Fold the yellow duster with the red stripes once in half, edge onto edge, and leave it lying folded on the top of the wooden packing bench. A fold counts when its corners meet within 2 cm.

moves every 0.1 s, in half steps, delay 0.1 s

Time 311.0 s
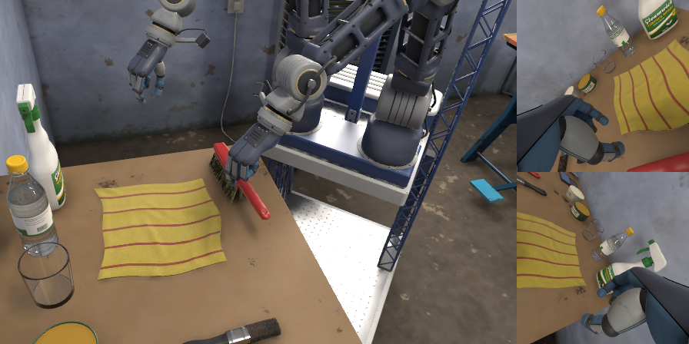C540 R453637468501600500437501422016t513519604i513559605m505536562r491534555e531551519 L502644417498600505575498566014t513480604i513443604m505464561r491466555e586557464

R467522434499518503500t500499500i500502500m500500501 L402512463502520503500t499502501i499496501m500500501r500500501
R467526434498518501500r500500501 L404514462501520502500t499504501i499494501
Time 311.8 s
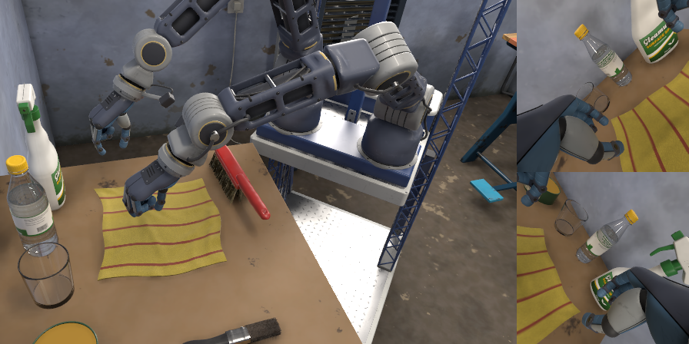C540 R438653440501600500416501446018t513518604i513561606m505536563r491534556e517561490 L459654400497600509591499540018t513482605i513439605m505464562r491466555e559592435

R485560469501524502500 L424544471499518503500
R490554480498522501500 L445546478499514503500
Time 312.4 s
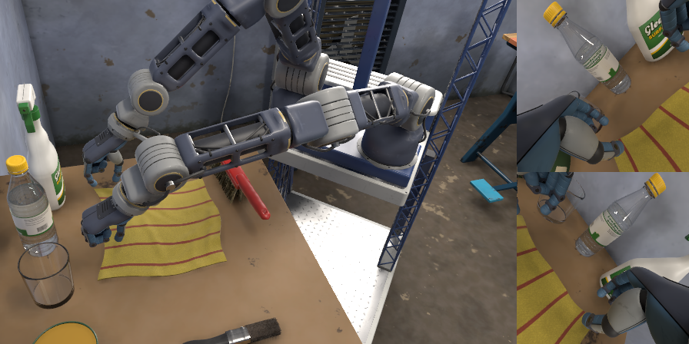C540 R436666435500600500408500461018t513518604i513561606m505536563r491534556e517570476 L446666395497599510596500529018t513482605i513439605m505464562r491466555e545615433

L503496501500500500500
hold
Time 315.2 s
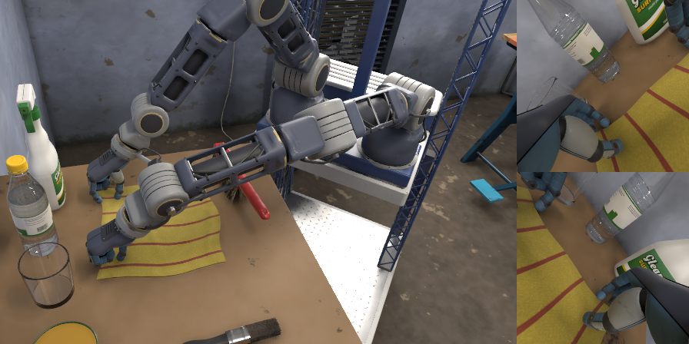C540 R435680437500600500408500462013t512521605i512556606m505536563r491534556e508574475 L446680395497599510596500529013t513479605i513443605m505464562r491466555e544621432

Rt501507499i501494500 Li500505500
Ri501494500 Lt500494500i501505500
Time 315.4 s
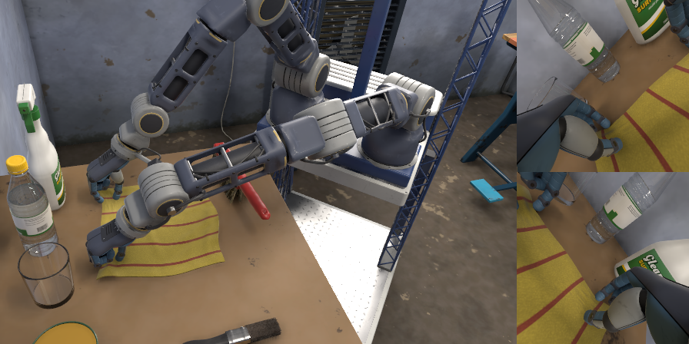C540 R435680437500600500408500462007t512525605i513552606m505536563r491534556e508574475 L446680395497599510596500529009t513477605i513447606m505464562r491466555e545621432

Rt500505500i500493500 Lt500494500i501506500
R504502502t500504500i501493499 Lt499493499i500506500
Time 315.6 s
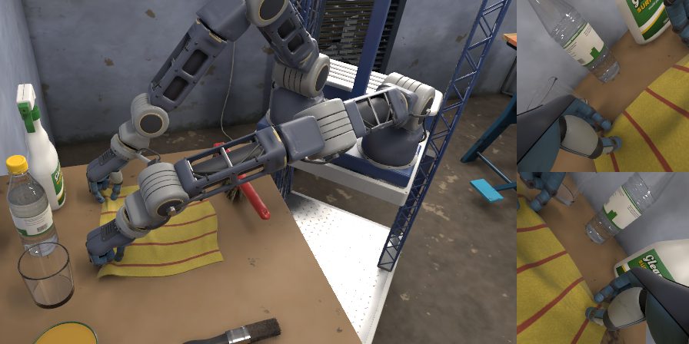C540 R435680437500600499408499462004t513527604i513551606m505536563r491534556e508574475 L446680395497599510596500529006t513475605i513449606m505464562r491466555e545621432

Rt500504500i501491499 Lt499493499i500506500
Rt500505500i501492498 Lt500493499i501506499
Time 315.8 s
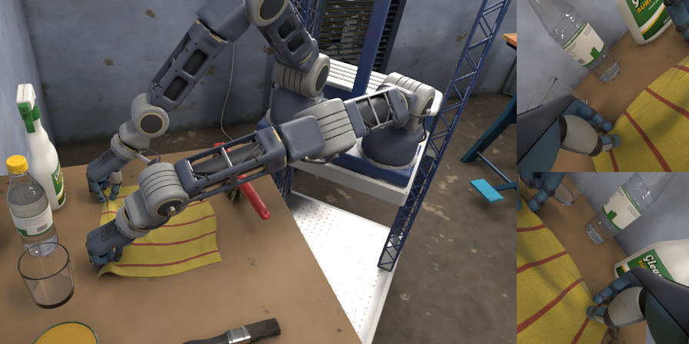C540 R435680437500600499408499462000t513530605i514545606m505536563r491534556e508574475 L446680395497599510596500529000t513470605i513453606m505464562r491466555e545621432

Rt500505500 Lt500495500i501506499
Ri501496499 Lt500495500i501505499
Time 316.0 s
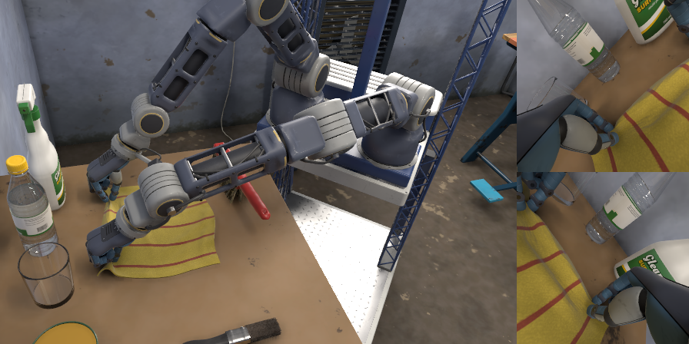C540 R435680437500600500408500462000t513531605i514544606m505536563r491534556e508574475 L446680395497599510596500529000t513468605i514455606m505464562r491466555e545621431

Rt500501500 Lt500500499i501505499
Rt500500499i501495498 Lt500495498
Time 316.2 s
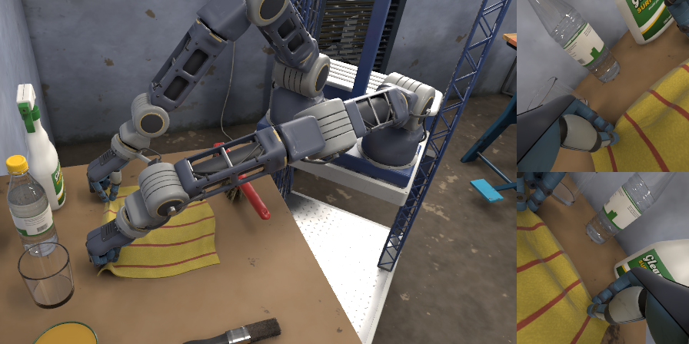C540 R435680437500600500408500462000t513531605i514544606m505536563r491534556e508574475 L446680395497599510596500529000t513468605i514456606m505464562r491466555e545621431

Rt501510497i501493497m500500499r500500499 Lt501488496i502511496m500500499r500500499
Rt501516495i502487495m500500497r500500497 L502502503t501482494i502517493m500500497r500500497
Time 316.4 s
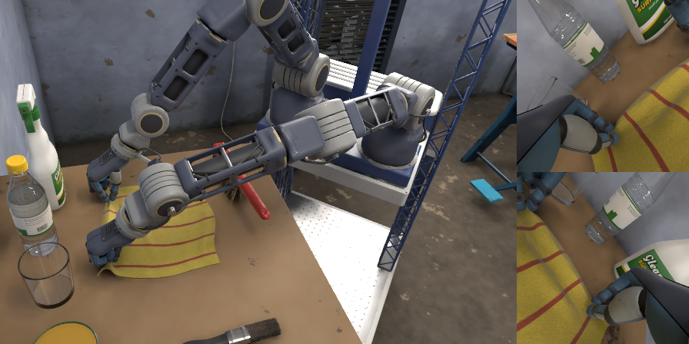C540 R435680437500600500408500462000t513531605i514543605m505536563r491534556e508574475 L446680395497599510596500529000t513469605i515457606m505464562r491466555e545621431

R504500502t502522492i503482492 L502500503t502480492i503519491
R504490500m500500497 L503488505m500500497
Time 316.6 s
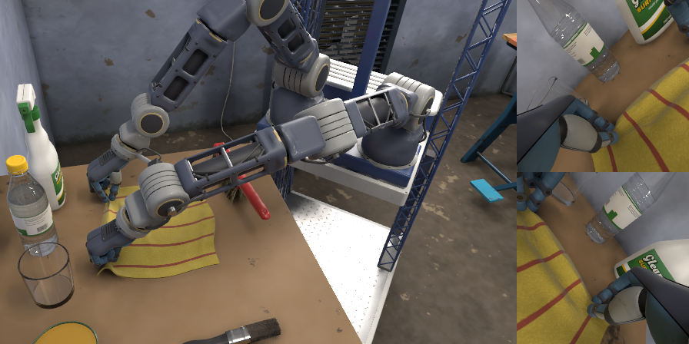C540 R435680437500600500408500462000t513532605i514543606m505536560r491534553e508574475 L446680395497599510596500529000t513467605i515457606m505464560r491466553e545621431

R506476498m501500497r500500498 L505472508m500500497r500500498
R511462502r500500498 L512458507r500500498
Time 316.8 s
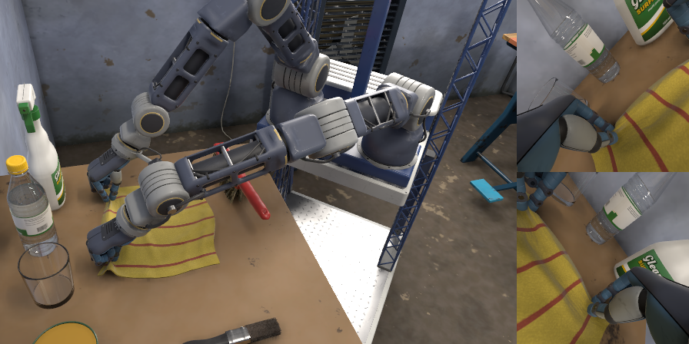C540 R436679437500600500408500462000t513532605i514543606m505536559r491534553e509574475 L446679395497599510596500529000t512467605i514458605m505463559r491466553e545620431

R516460506m500500497r500500498 L516456506m500500497r500500498
R512474504r500500498 L512470504t503480492r500500498
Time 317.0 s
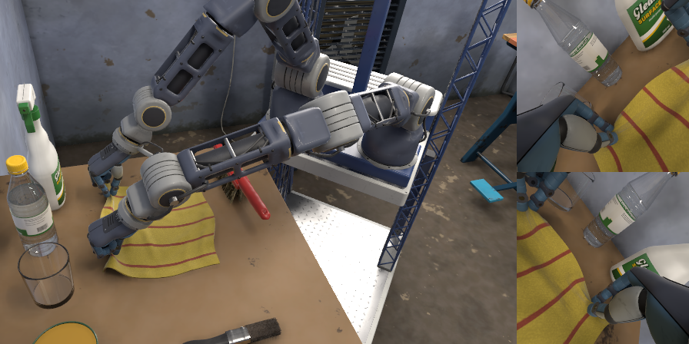C540 R437675437500600500408500462000t513532605i514543606m506536557r491534551e512572475 L447674396497599510596500529000t512468605i514458605m505463557r491466551e546617431

R506490501m500500497r500500498 Lm500500498r500499498
Rr500501498 Lm500500498r500499498
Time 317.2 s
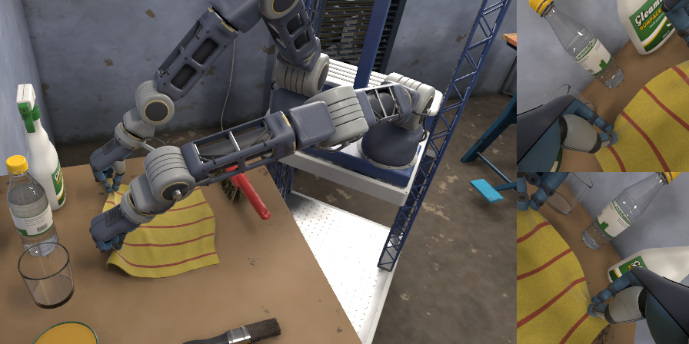C540 R438673437500600500408500462000t513532605i514543606m505537556r491534550e514571476 L448672396497599510596500529000t512468605i514458605m505463555r491466550e548613431

Rm500500498r500501498 Lr500499498
R501498502m500501498r500501498 Lm500499498
Lr500499499
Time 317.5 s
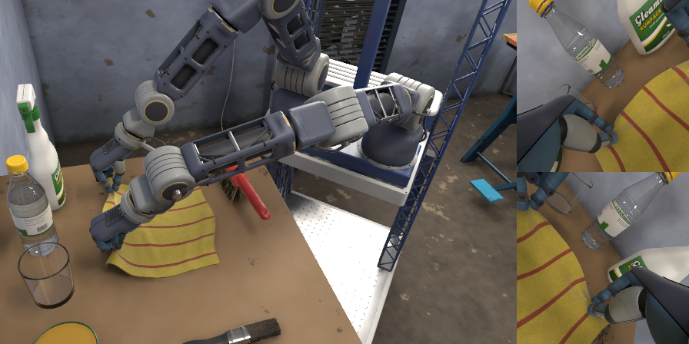C540 R438673437500600500408500462000t513532605i514543606m505537554r491535548e514571476 L448672396497599510596500529000t512467605i514458605m505463554r491465548e548613431

Rr500501499 L502496503r500499499
hold
L504496502
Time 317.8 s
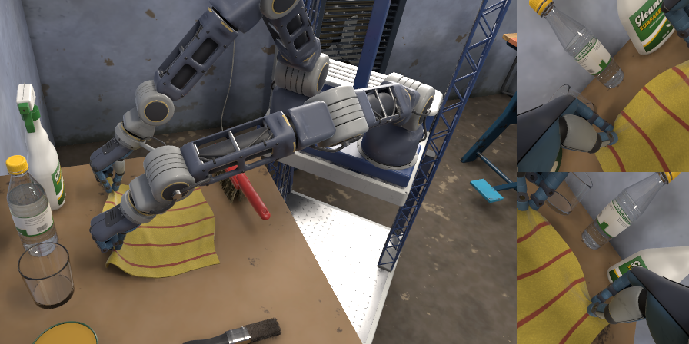C540 R438673437500600500408500462000t513532605i514543606m505537553r491535547e514571476 L448672396497599510596500529000t512467605i514458605m505462553r491464547e548613431

hold
hold
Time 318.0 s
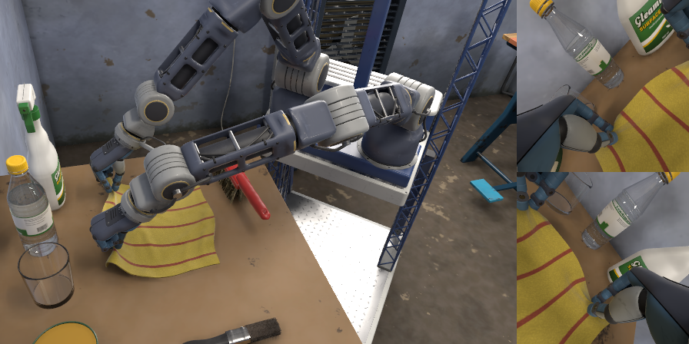C540 R438673437500600500408500462000t513532605i514543606m505538553r491536547e514571476 L449671396497599510596500529000t512467605i514458605m505462553r491464547e548613431

L501498502
hold
R503496501t502520492 L502496503i503517492
R512484504t502519492i503482492 L512486504t502482493
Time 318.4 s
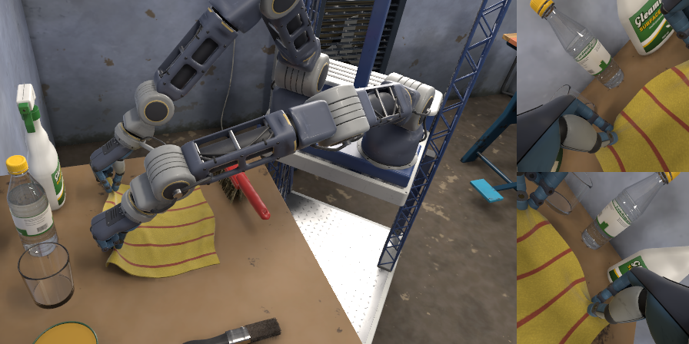C540 R438673437500600500408500462000t513532605i514543606m505538553r491536547e515571476 L449671397497599510596500529000t512467605i514458605m505462553r491464547e549612431

R526472507t502519493i503483493 L526472507i503516493
R538462511t502518493 L540460510
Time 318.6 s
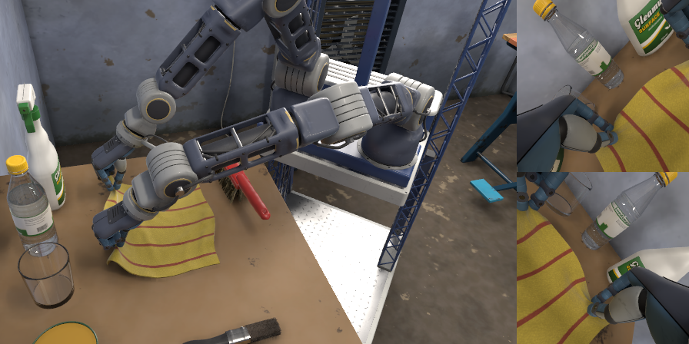C540 R439671437500600500408500462000t513532605i514543606m505538553r491536547e516570476 L450670397497599510596500529000t512468605i515458605m505462553r491464547e549611431

R544460512 L549456513e553444490
R549466513i503484493 L556462516
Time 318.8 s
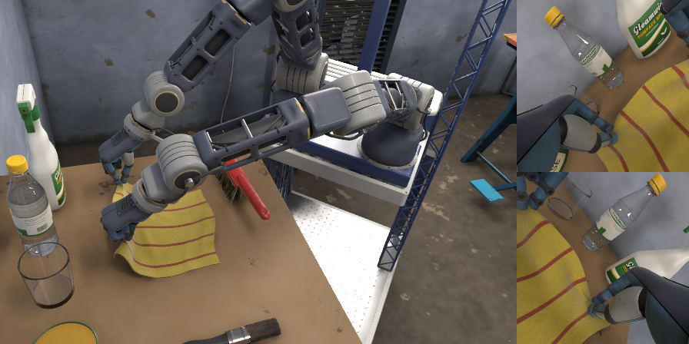C540 R444667439500600500408500462000t512532605i514543605m505538553r491536547e520567478 L455665398497599510596500529000t512468605i514458605m505462553r491464547e554605430

R555476515 L559472517t503483494
R556490516 L561490518
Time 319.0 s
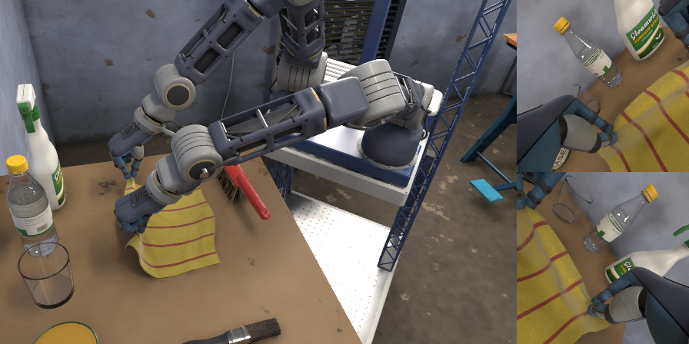C540 R451663440500600499408500462000t512532605i514543606m505538553r491536547e529563481 L462661400497599510596500529000t512468605i514458605m505462553r491464547e563596429

R553506516 L561506518i503515494
R552522514 L559524517
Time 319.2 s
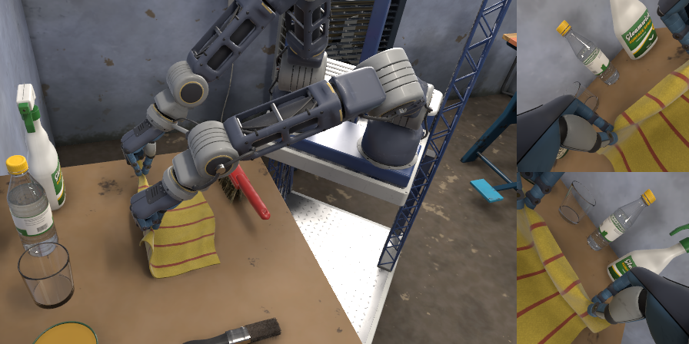C540 R455663441500600499408499462000t513532605i514543606m505538553r491536547e531562481 L467662401497599510596500529000t512467605i514458605m505462553r491464547e566593429

R552536514 L556540516
R548544515 L553550516i503515493
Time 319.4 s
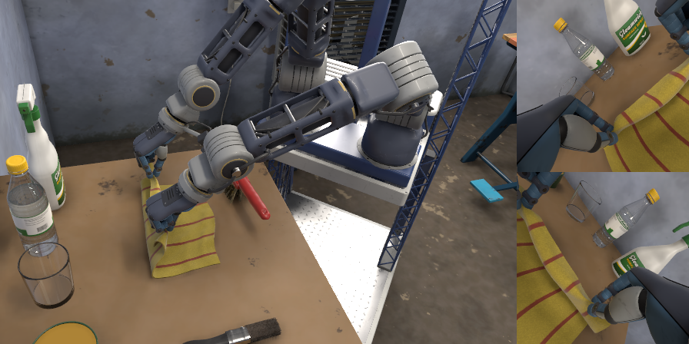C540 R462667443500600500408500462000t513532605i514543606m505538553r491536547e534562482 L475666403497599510596500529000t511468605i514458605m505462553r491464547e573589429

R545544514 L550550515t503482493
R538538511 L544544512
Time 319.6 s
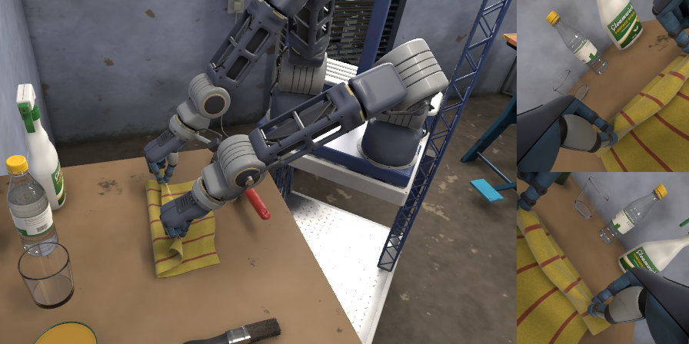C540 R467673445500600500408500462000t513532605i514543606m505538553r491536547e534562481 L480672405497599510596500529000t511467605i514458605m505462553r491464547e576588428

R530532509 L533534510
R522522508 L523524506
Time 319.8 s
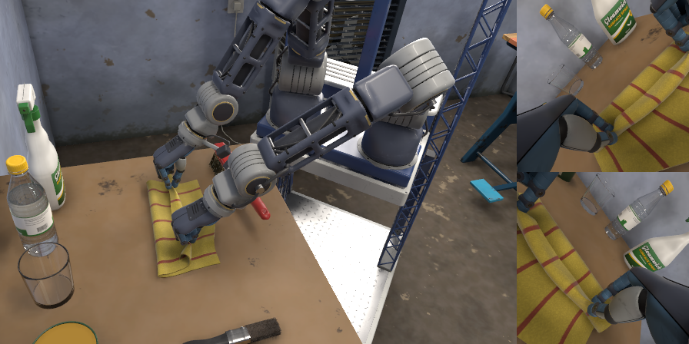C540 R469675445500600500408500462000t513532605i514543606m505538553r491536547e534562481 L483675406497599510596500529000t511467605i514457605m505462553r491464547e577588428

R515514505 L516514506
L508506505
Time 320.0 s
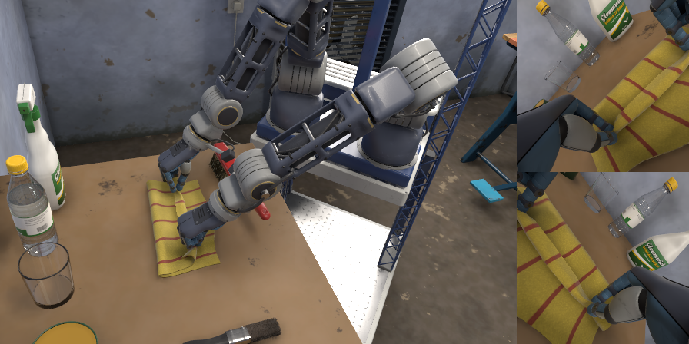C540 R472678446500600500408500462000t513532605i514543606m505538553r491536547e533563480 L486678406497599510596500529000t511467605i514457605m505462553r491464547e578588427

hold
R501498502 Lt503483494
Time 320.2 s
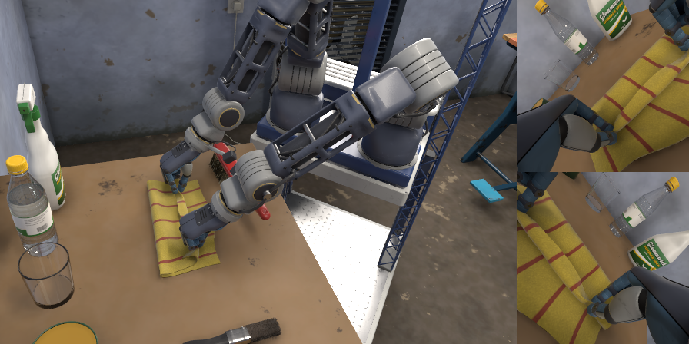C540 R472678446500600500408500462000t513532605i514543606m505538553r491536547e533563480 L486678406497599510596500529000t511467605i514457605m505462553r491464547e578588427

hold
Ri503484493 Li503516493
Rt501512496i502490496m500500502r500500501 L501498502t502489496i502510496m500500502r500500501
Rt501500498i500502499m500499506r500499504 Lt502501498i500498499m500501506r500501504
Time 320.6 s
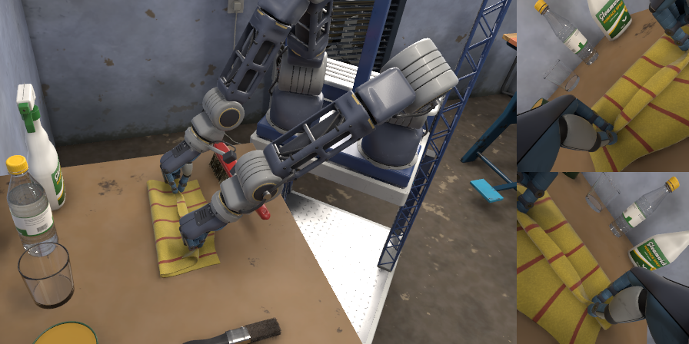C540 R472678446500600500408500462000t512532605i514544606m505538553r491536547e533563480 L486678406497599510596500529000t511467605i514457605m505462553r491464547e578588427

Rt500491500i499511500m500499507r500497506 Lt501510500i498488500r500502508
Rt500489500i498513500m500500505r500498506 Lt501511500i498486500m500500505
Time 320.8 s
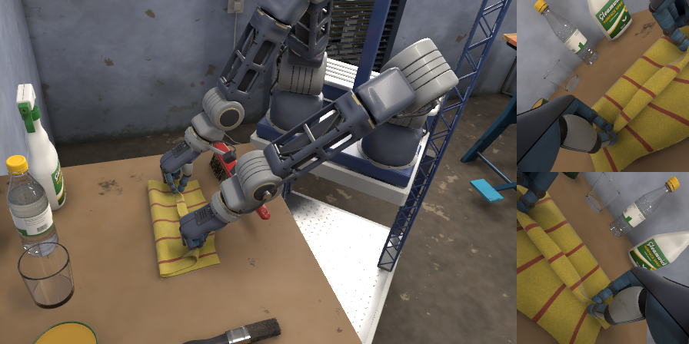C540 R472678446500600500408500462000t513531604i514547605m505536558r491534551e533563480 L486678406497599510596500529000t512469604i514454605m505463557r491465551e578588427

Rt500490500m500500502r500499505 Lt501510500i499488500m500499503
Rt500496500i499505500m500500502 Lt500504500i499495500m500500502r500500502
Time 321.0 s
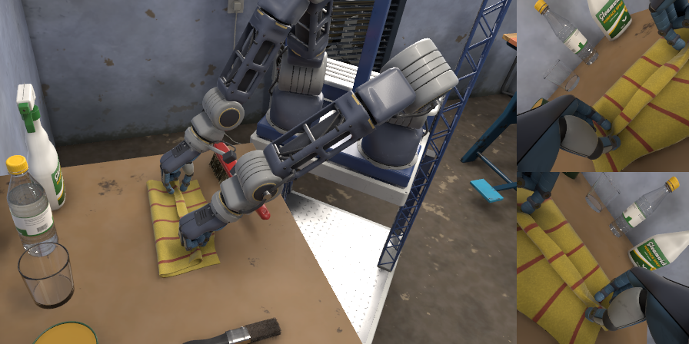C540 R472678446500600500408500462009t513524605i513554606m505537560r491533554e533563480 L486678406497599510596500529009t512476605i513446605m505463559r491466554e578588427

Li500499500m500500502
R502498503m500500502 L503498501499500498500
